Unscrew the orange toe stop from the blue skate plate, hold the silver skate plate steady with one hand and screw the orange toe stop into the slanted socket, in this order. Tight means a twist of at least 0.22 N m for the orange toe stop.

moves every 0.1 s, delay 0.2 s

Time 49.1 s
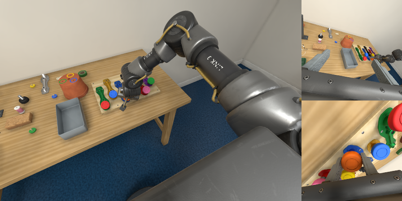C550 R465647382473582551404471497047e527544353 L369570270503531595597475505110e367591161

hold
R500500499499503502500
R500501499494519512500
R500501500488537523500
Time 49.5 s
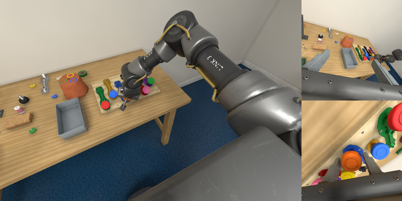C550 R465647382473582551405470498058e527544353 L369570270503531595597475505110e367591161

R501501501484548530500
R501500501483551532500
R501500500483551531500
R500500499483551531500
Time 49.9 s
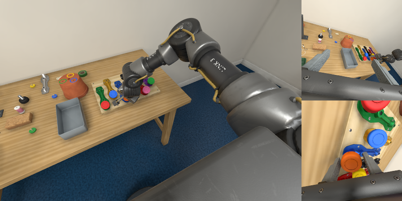C550 R465647382473582551428448545058e531549355 L369570270503531595597475505110e367591161

R500500500483551531500
R500501500483550531500
R500500500483551532500
R500500500484551532500
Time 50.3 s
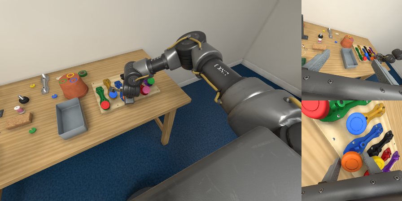C550 R465647382473582550508450586058e539561356 L369570270503531595597474505110e367591161

R500500500484551531500
R500500500483551531500e507522497
R500500500483551531500
R500500500483551531500
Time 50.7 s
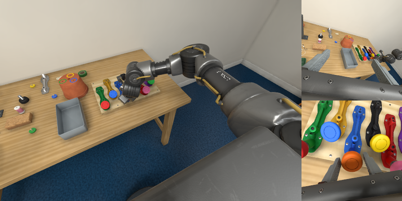C550 R465647382473582550570481569058e542568356 L369570270503531595597475505110e367591161

R500501500483551531500
R500500500483552532500
R500500500484551531500
R500500500484551531500
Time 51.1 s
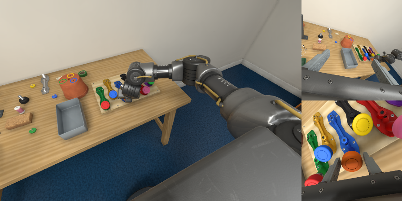C550 R465647382473582550596527507058e544577354 L369570270503531595597475505110e367591161

R500500500483551531500e500521492
R500500500483551531500
R500500500483552532500
R500500500483551532500
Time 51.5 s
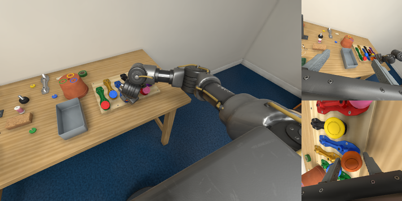C550 R465647382473582550559555441058e546587352 L369570270503531595597475505110e367591161

R500500500484551531500
R500500500484551531500
R500500499483551531500
R500500500483551531500e496521487
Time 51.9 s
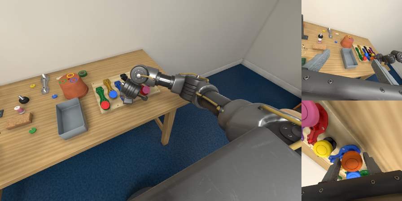C550 R465647382473582551473544414058e545598346 L369570270503531595597475505110e367591161

R500500500483551531500
R500500500485548529500
R500500500490532520500
R500500500
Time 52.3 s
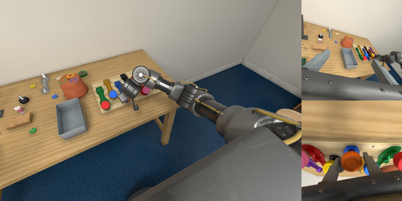C550 R465647382473582550414503450058e543607340 L369570270503531595597475505110e367591161

hold
R500500500500500500478
hold
hold
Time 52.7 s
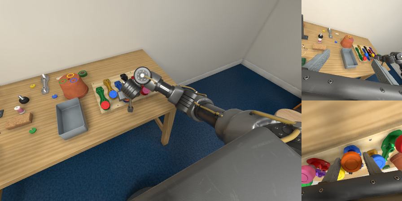C550 R465647382473582551408494460058e543609339 L369570270503531595597475505110e367591161

hold
R500499500501496498500
R500499500506481488500
R500499500512463477500
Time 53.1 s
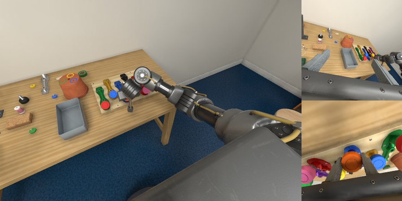C550 R465647382473582551408494460047e543609339 L369570270503531595597475505110e367591161

R500499500516452471500
R500499499517449469500
R499499499517449469500
R499499499517449469500
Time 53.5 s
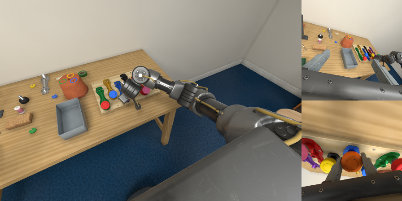C550 R465647382473582551449532420047e545601345 L369570270503531595597475505110e367591161

R499499499517449469500
R499499499517449469500e502473513
R499499499517449469500
R499499499516449469500
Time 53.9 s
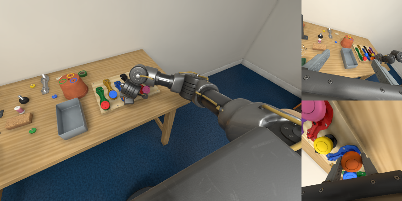C550 R465647382473582551517556419047e545594348 L369570270503531595597475505110e367591161

R499499499517448469500
R499499499517448469500
R499499499516449469500
R499499499517449469500
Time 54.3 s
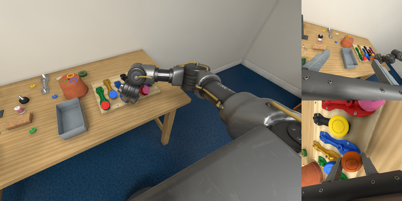C550 R465647382473582551586544475047e545582353 L369570270503531595597475505110e367591161

R499499499517448469500
R500499499516448469500
R500500499517448468500
R500500499516449469500
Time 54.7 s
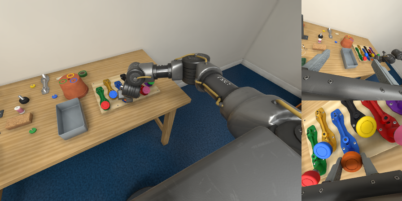C550 R465647382473582551590502544047e543573355 L369570270503531595597475505110e367591161

R500500499516449469500e491473503
R500500499516449468500
R500499499516449468500
R500499499516449468500
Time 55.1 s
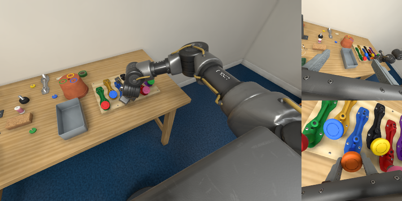C550 R465647382473582551535459584047e540564356 L369570270503531595597475505110e367591161

R500499499516449469500
R500499499516449469500
R500499500517449468500
R500499500517449469500
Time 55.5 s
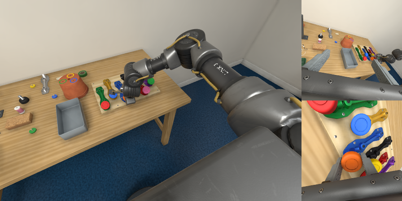C550 R465647382473582551456443569047e535555356 L369570270503531595597475505110e367591161

R500499500517449469500
R500499500516452470500
R500499500510469480500
R500499500505486491500
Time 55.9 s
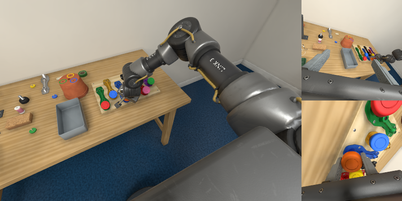C550 R465647382473582550407463510047e529547354 L369570270503531595597475505110e367591161

hold
hold
hold
R500499500500500500500
R500499500500500500511
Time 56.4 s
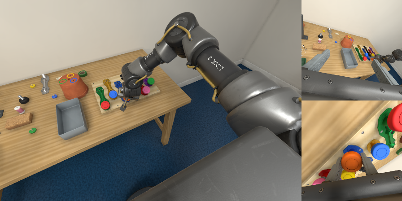C550 R465647381473582550405471497047e528545353 L369570270503531595597475505110e367591161

hold
hold
hold
R500500500499503502500
R500501500494519512500
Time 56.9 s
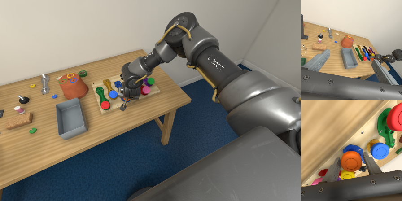C550 R465647382473582551405470497058e528545354 L369570270503531595597475505110e367591161

R500501500488537523500e511514504
R501501500484548530500
R501499500483551531500
R501500500483551531500
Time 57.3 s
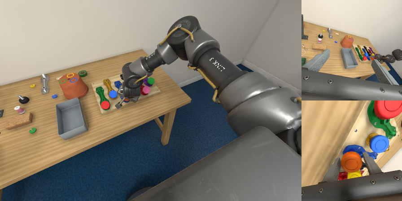C550 R465646382473582551416454529058e530547354 L369570270503531595597475505110e367591161

R500500500483550531500
R500500500483551532500
R500500500483551532500
R500500500483551531500
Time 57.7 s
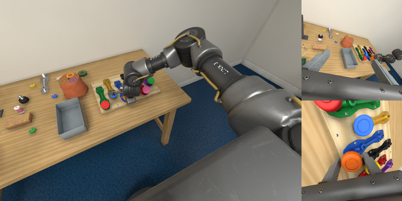C550 R465646381473582550488445583058e538558356 L369570270503531595597475505110e367591161

R500500501484551531500
R500500500483551531500
R500501500483551531500
R500500500483551531500
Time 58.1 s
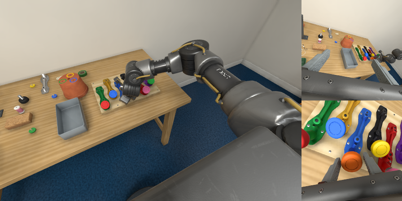C550 R465646382473582550555470578058e541565356 L369570270503531595597475505110e367591161

R500500500484552532500e506521496
R500500500484551531500
R500500500483551531500
R500501500483551531500
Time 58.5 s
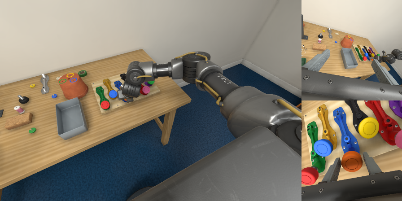C550 R465646382473582551595516525058e544575355 L369570270503531595597475505110e367591161

R500500500483551531500
R500500500483551532500
R500500500484550531500
R500500500484552531500
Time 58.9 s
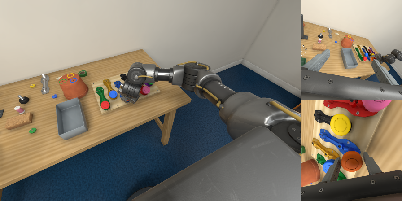C550 R465647382473582550573551455058e546584353 L369570270503531595597475505110e367591161

R500500499483551531500
R500500500483551531500e498521490
R500500500483551531500
R500499500484551531500
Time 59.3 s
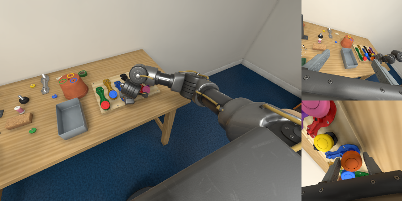C550 R465647381473582550493550414058e546595348 L369570270503531595597475505110e367591161

R500500499483551531500
R500500500483551531500
R500501500484548529500
R501501500490532519500
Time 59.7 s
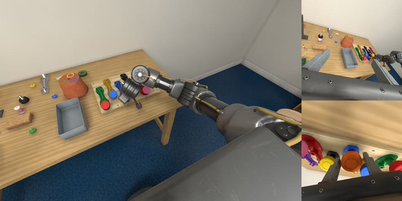C550 R465646382473582550424514437058e544604342 L369570270503531595597475505110e367591161

R500500500496514509500
hold
R500500500500500500478
R500500500500500500500
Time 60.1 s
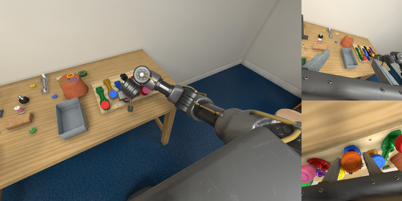C550 R465647382473582550408494460058e543608340 L369570270503531595597475505110e367591161

R500500500
hold
R500500500501497498500
R500499500507481489500
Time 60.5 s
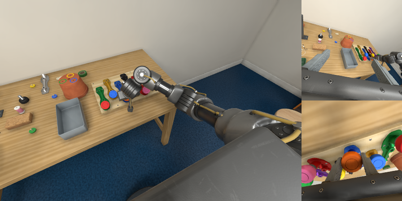C550 R465647382473582550408494460047e543608340 L369570270503531595597475505110e367591161

R500499500513463478500
R499499500516451471500
R499499500517448469500
R499499500517448469500e506473516
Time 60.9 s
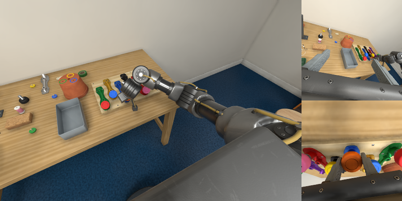C550 R465647382473582550432521429047e544603343 L369570270503531595597475505110e367591161

R499499500517449469500
R499499499517449469500
R499499499517449469500
R499499499516449469500
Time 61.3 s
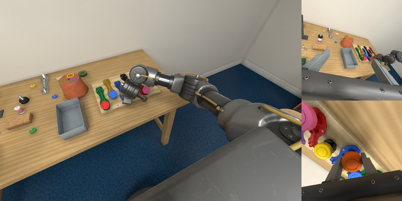C550 R465647382474582551496552415047e545595348 L369570270503531595597475505110e367591161

R499499499516449469500
R499500499517448469500
R499500499516448469500
R499500499516448469500
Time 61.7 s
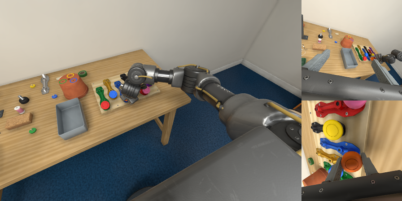C550 R465647382473582551568553450047e545587352 L369570270503531595597475505110e367591161

R499500499516448469500e496474507
R499500499516448469500
R499500499516448468500
R500500499516449469500
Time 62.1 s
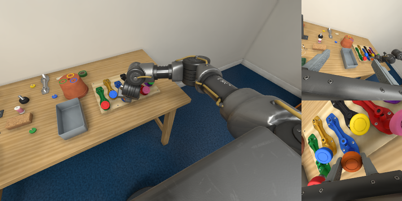C550 R465647382473582551596520519047e544578354 L369570270503531595597475505110e367591161

R500500499516449469500
R500500499516449468500
R500500499516449469500
R500500499516449468500
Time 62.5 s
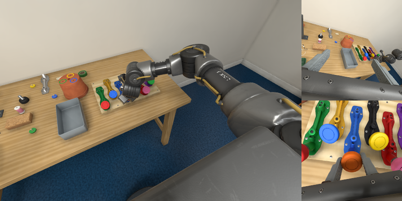C550 R465647382473582551552468579047e541566356 L369570270503531595597475505110e367591161

R500500499516450468500e486473501
R500500499517449468500
R500500500517449468500
R500499500517449468500
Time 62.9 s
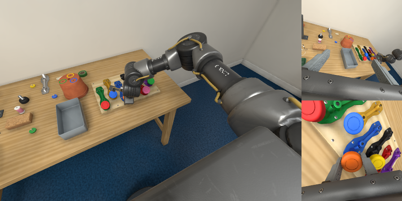C550 R465647381473582551476443579047e536557356 L369570270503531595597475505110e367591161

R500499500517449468500
R500499500517449468500
R500499500516452470500
R500499500511468480500
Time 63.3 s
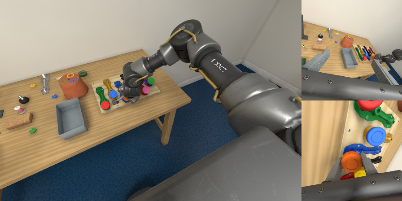C550 R465647381473582550419452535047e532550355 L369570270503531595597475505110e367591161

hold
hold
hold
hold
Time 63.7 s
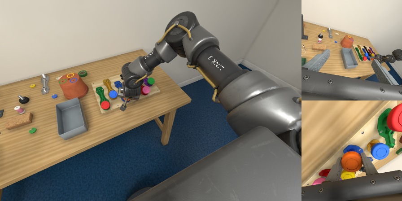C550 R465647381473582550404471497047e528545353 L369570270503531595597475505110e367591161

hold
hold
hold
R499498500
hold
hold
R499498500500500500511
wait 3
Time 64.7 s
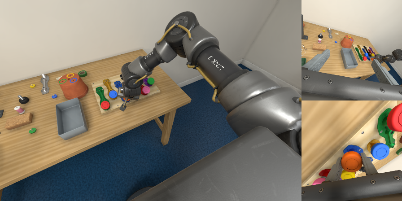C550 R465646381473582550405470497054e528545353 L369570270503531595597475505110e367591161

R501501500497510506500
R501501500491528517500
R501501500485544527500
R501500500483550531500
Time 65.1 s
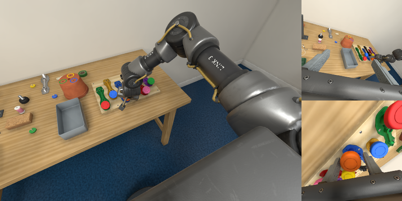C550 R465646381473582551406466505058e528545354 L369570270503531595597475505110e367591161

R501500500483552532500
R500500500483552532500e514522503
R500500500483551531500
R500500500484550531500
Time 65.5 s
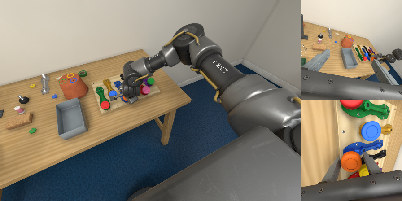C550 R465646381473582550460443572058e536555356 L369570270503531595597475505110e367591161

R501500500484551531500
R501501500483551531500
R500500501483551531500
R500500500483551531500
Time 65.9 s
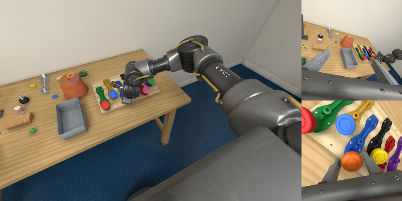C550 R465646381473582550537461584058e540564356 L369570270503531595597475505110e367591161

R500500499484551531500
R500500500484551531500e507522497
R500500500484551531500
R500500500483551532500
